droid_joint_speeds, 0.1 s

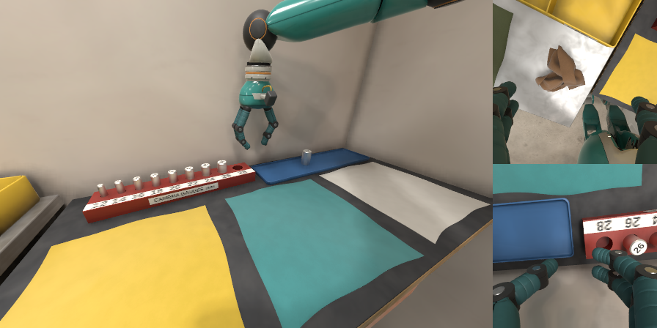R joints 79 84 -78 99 94 -76 -34, 457 -394 944, 5 -2 -100, 40 91 0, 38, tips 0 -28 146, 12 28 147, -12 27 147. L joints 95 68 -55 101 -73 108 -31, 425 224 1142, 0 0 -100, 0 -100 0, 126, tips 0 75 145, 12 -74 147, -12 -74 147. Torso joints 486. Base. Head -46 25. Camera 173 -66 1076, 63 -65 -42, -72 -70 0

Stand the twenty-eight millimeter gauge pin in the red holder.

[-0.22, 0.39, 0.04, -0.10, 0.19, 0.07, -0.54, 0.69, 0.000, 0.000, 0.000, 0.000, 0.000, 0.000, 0.000, 0.000, 0.000, 0.00, -0.01, 0.00, -0.01, 0.00, 0.00, 0.00, 0.00, 0.000, 0.000, 0.000, 0.000, 0.000, 0.000, 0.000, 0.000, 0.000, 0.000, 0.000, 0.000, 0.00, 0.00, 0.00]
